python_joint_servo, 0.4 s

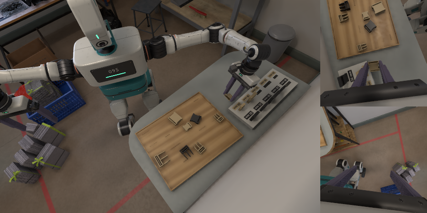R joints 154 66 -116 106 -56 115 -138, 330 -350 232, 0 0 -100, 0 -100 0, 128. L joints 100 92 -80 89 -77 107 -73, 356 527 89, 7 -23 -97, -96 -26 -1, 39. Torso joints 176. Base. Camera 746 157 833, -50 2 -87, 23 97 -11
right.servo_j([2.691, 1.151, -2.030, 1.855, -0.980, 2.003, -2.408])
right.gripper.move(0.128)
left.servo_j([1.749, 1.604, -1.392, 1.553, -1.335, 1.861, -1.279])
left.gripper.move(0.039)
torso.move(0.176)
base.move(0.000, 0.000, 0.000)

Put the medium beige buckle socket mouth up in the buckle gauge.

left.servo_j([1.932, 1.690, -1.544, 1.451, -1.281, 1.803, -1.167])
left.gripper.move(0.029)
